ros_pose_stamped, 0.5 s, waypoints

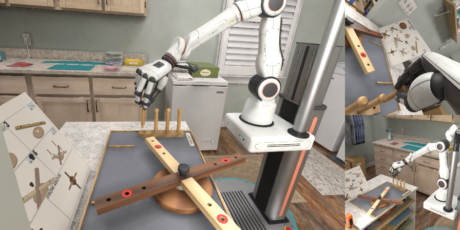R 632 81 158, 33 5 -94, 62 74 26, 2, tips 22 55 176, 33 78 178, 8 80 177, -14 58 81, -30 58 74. Camera 672 878 448, -17 -91 -39, -98 16 6
pose: {position: {x: 0.6323, y: 0.0807, z: 0.1581}, orientation: {x: 0.351, y: 0.921, z: 0.083, w: 0.148}}
gripper: {position: 0.0025}
thumb: {thumb_x: 0.0215, thumb_y: 0.0553, thumb_z: 0.1757}
index: {index_x: 0.0333, index_y: 0.0779, index_z: 0.1778}
middle: {middle_x: 0.0077, middle_y: 0.0804, middle_z: 0.1771}
ring: {ring_x: -0.0139, ring_y: 0.0582, ring_z: 0.0815}
little: {little_x: -0.0304, little_y: 0.0584, little_z: 0.0738}

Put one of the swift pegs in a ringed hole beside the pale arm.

pose: {position: {x: 0.6045, y: 0.1697, z: 0.1918}, orientation: {x: 0.305, y: 0.939, z: 0.099, w: 0.125}}
gripper: {position: 0.0000}
thumb: {thumb_x: 0.0255, thumb_y: 0.0852, thumb_z: 0.1629}
index: {index_x: 0.0301, index_y: 0.0631, index_z: 0.1719}
middle: {middle_x: 0.0076, middle_y: 0.0662, middle_z: 0.1703}
ring: {ring_x: -0.0141, ring_y: 0.0604, ring_z: 0.0800}
little: {little_x: -0.0301, little_y: 0.0586, little_z: 0.0729}
